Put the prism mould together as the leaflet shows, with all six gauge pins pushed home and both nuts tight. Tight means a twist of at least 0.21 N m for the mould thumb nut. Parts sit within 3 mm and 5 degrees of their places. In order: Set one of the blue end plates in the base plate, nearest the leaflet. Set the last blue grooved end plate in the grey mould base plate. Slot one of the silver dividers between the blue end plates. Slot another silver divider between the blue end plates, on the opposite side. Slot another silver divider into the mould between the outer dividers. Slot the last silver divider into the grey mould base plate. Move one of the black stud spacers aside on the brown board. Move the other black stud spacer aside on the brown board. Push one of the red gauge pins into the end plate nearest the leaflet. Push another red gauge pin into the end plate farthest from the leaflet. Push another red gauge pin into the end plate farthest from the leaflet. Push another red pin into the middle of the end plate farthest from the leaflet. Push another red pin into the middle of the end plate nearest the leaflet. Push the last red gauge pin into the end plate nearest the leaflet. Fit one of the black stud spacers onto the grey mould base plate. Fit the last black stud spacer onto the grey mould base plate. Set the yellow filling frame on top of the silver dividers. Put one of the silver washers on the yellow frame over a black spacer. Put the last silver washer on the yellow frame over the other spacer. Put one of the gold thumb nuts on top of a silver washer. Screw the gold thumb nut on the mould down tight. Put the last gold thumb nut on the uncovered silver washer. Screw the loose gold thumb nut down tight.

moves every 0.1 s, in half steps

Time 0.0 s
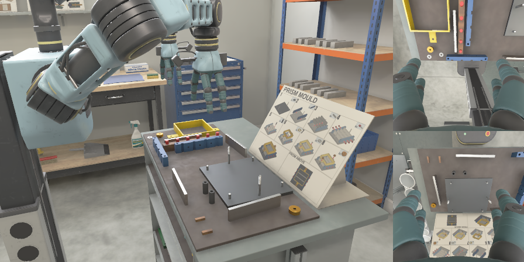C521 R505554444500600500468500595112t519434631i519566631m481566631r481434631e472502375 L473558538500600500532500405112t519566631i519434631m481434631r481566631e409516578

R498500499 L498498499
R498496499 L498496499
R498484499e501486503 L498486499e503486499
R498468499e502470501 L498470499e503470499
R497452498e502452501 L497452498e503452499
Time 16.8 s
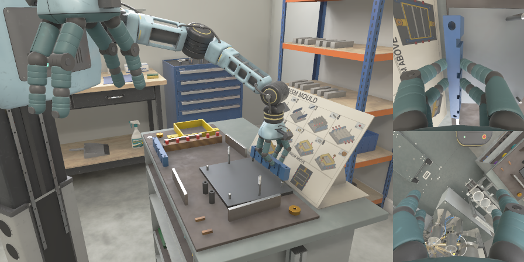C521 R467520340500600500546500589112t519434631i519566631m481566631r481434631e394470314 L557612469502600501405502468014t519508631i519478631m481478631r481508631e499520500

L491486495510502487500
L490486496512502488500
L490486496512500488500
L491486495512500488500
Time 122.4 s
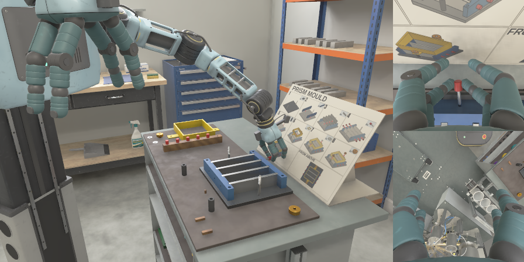C521 R467520340500600500546500589112t519434631i519566631m481566631r481434631e394470314 L567621493533594511532500405028t518522631i519478631m481487629r481512629e492526510

L497504493
L494502494
hold
L494502494
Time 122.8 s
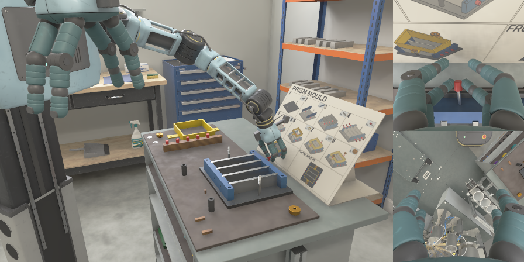C521 R467520340500600500546500589112t519434631i519566631m481566631r481434631e394470314 L566621493532594510531500405028t518522631i519478631m481487629r481512629e492526511

L494502494
hold
hold
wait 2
L498504496501500503500
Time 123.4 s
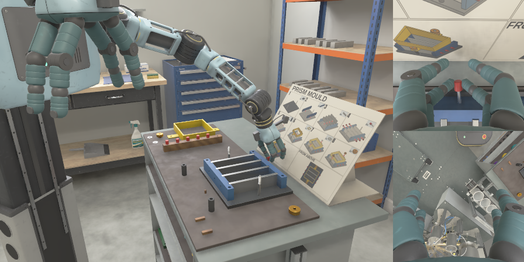C521 R467520340500600500546500589112t519434631i519566631m481566631r481434631e394470314 L565621493532594510531500405028t518522631i519478631m481487629r481512629e492526511

L495504492500500504500
L493504489499500506500
L491504488498500508500
L492504490497498512500
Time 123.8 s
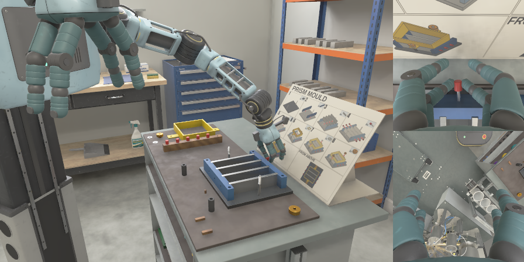C521 R467520340500600500546500589112t519434631i519566631m481566631r481434631e394470314 L564621492530595510531500405028t518522631i519478631m481487629r481512629e492526511

L493504493496498514500
L493504493496500514500
L494504491496500514500
L493504493496500514500
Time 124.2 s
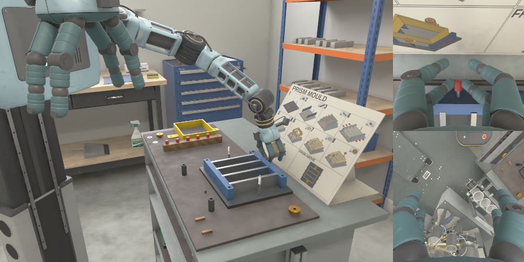C521 R467520340500600500546500589112t519434631i519566631m481566631r481434631e394470314 L563622491523597508532500405028t518522631i519478631m481487629r481512629e493526509

L493504493495500516500
L493504493495500516500
L491504492495500516500
L493504493496500514500
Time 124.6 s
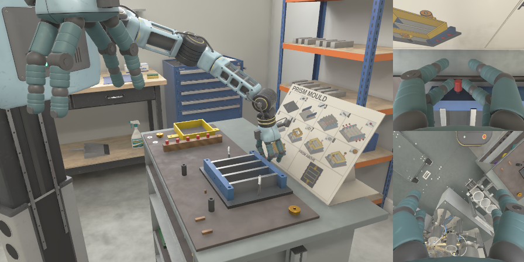C521 R467520340500600500546500589112t519434631i519566631m481566631r481434631e394470314 L562622491515599505532500405028t518522631i519478631m481487629r481512629e494527507

L491504495496500514500
L493504493496500514500
hold
L496502495
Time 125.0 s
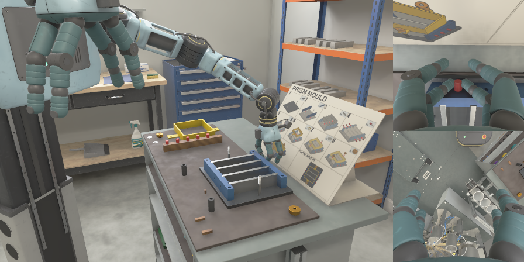C521 R467520340500600500546500589112t519434631i519566631m481566631r481434631e394470314 L560623490508600503531500405028t518522631i519478631m481487629r481512629e494528505

hold
L498502496499500502500
hold
hold
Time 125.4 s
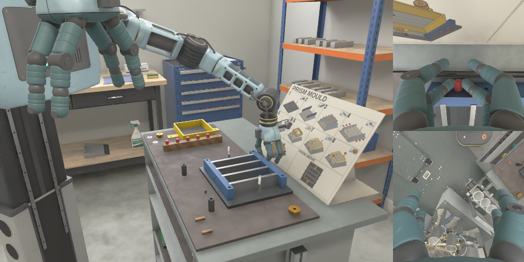C521 R467520340500600500546500589112t519434631i519566631m481566631r481434631e394470314 L560623490507600502531500405028t518522631i519478631m481487629r481512629e494528505

hold
Lm500509496r500491496
Lm500503499r500497499
Lt500501500i500499500m500499500r500501500
L499498497t500503500i500497500m500497500r500503500
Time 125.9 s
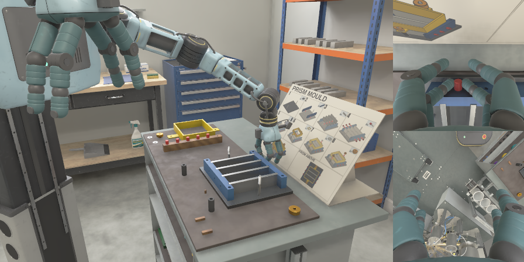C521 R467520340500600500546500589112t519434631i519566631m481566631r481434631e394470314 L560623490506600502531500405029t518522631i519478631m481486629r481513629e494528505

L502492497t500502500i500498500
L506482499
L506464499e498472527
L502446501502496501500m500495501r500506501
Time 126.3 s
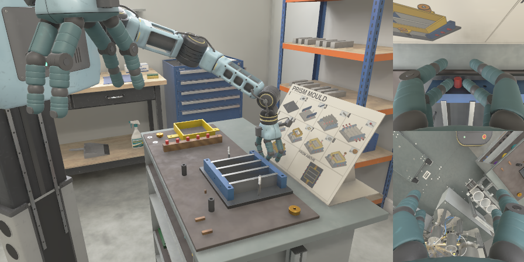C521 R467520340500600500546500589112t519434631i519566631m481566631r481434631e394470314 L560620490507600502531500405032t518524631i519476631m481484629r481515629e494527506

L486438515508484502500m500494501r500507501
L466444533517470503500m500494501r500507501
L444458557526452507500m500496501r500505501
L428474575534438507500m500497501
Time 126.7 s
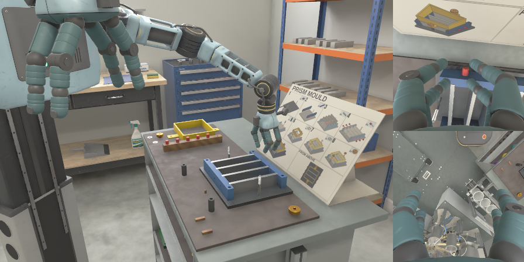C521 R467520340500600500546500589112t519434631i519566631m481566631r481434631e394470314 L556611495505599510543507410032t518524631i519476631m481478630r481522630e493520513

L420486585539430505500
L415494589544426501500
L414498590546426498500
L414500590546426493500
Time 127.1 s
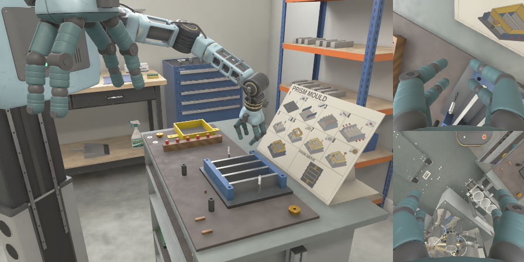C521 R467520340500600500546500589112t519434631i519566631m481566631r481434631e394470314 L545609508497596528570522432032t518524631i519476631m481477631r481523631e488517520

L414500590550428488500
L413500592552430485500
L413500592554434481500
L413500592556436478500
